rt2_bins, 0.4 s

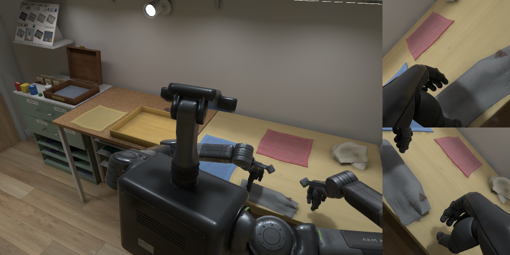R 479 -280 823, -6 1 -100, 91 41 -5, 18, tips 15 30 124, 21 63 125, 4 63 126, -13 64 122, -27 66 109. L 477 -52 811, -5 -3 -100, -99 10 5, 72, tips 15 -3 124, 21 -90 125, 4 -90 125, -13 -91 122, -28 -92 108. Base. Camera -337 -272 1602, 71 46 -54, 54 -84 -1

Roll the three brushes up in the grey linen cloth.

0 139 117 127 129 126 140 207 128 128 128 128 128 128 128 128 128 128 128 128 128 128 128 138 112 125 127 125 142 64 128 128 128 128 128 128 128 128 128 128 128 128 128 128 128 128 128 128
